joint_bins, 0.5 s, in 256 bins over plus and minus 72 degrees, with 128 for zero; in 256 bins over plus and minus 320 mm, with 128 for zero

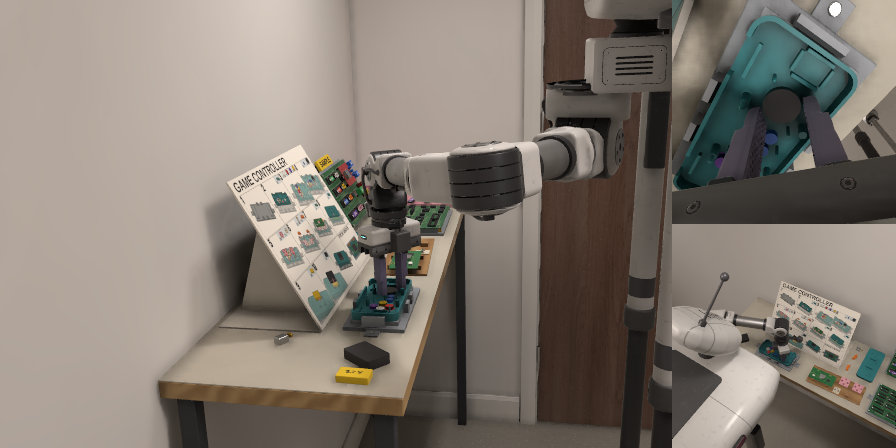R joints -72 92 97 135 93 83 -20, 579 26 34, 0 0 -100, -68 -73 0, 33. Torso joints 669. Base. Camera 328 1249 483, 27 -93 -25, -96 -26 -6

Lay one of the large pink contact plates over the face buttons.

141 137 110 126 109 135 129 134 128 128 128 128
